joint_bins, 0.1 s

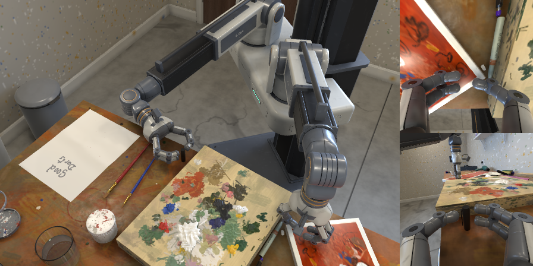R joints -32 84 217 82 -86 -5, 472 378 35, -48 87 -14, 88 48 0, 24, tips 0 -21 129, 12 20 130, -12 20 130. L joints 68 105 141 0 -105 62, 254 674 27, 0 0 -100, 65 -76 0, 19, tips 0 19 129, 12 -17 130, -12 -17 130. Torso joints 521. Camera 586 1023 836, -16 -65 -74, -97 25 -1

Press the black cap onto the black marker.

128 128 128 128 128 128 34 128 129 128 128 127 128 128 127 128 128 128 128 128 128 128 39 128 128 128 128 128 128 128 128 128 128
